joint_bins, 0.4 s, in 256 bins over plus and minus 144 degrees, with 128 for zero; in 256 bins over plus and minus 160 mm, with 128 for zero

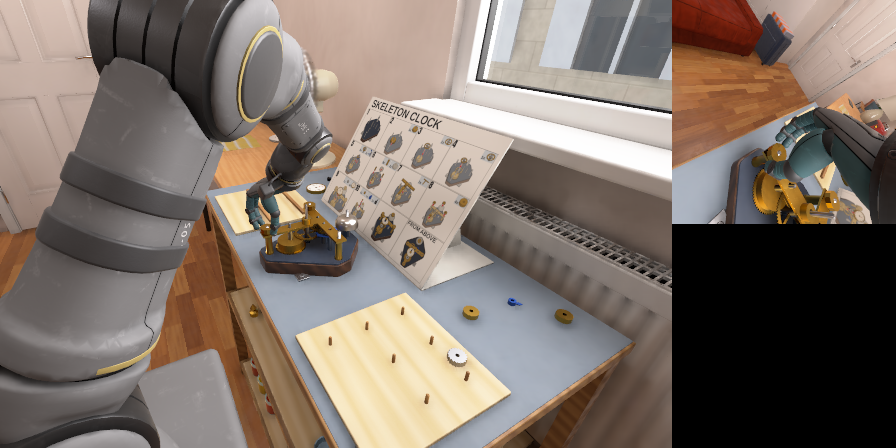R joints -12 27 37 100 25 45 -83, 315 373 90, 1 0 -100, -35 93 -1, 29, tips 13 18 104, 19 60 106, 6 60 105. Torso joints 450. Base. Camera 158 -196 428, 41 76 -50, 88 -47 1

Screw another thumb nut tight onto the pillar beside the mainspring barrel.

118 145 130 102 112 160 106 92 128 128 128 128 128 128 128 128 128 128 128 128 128
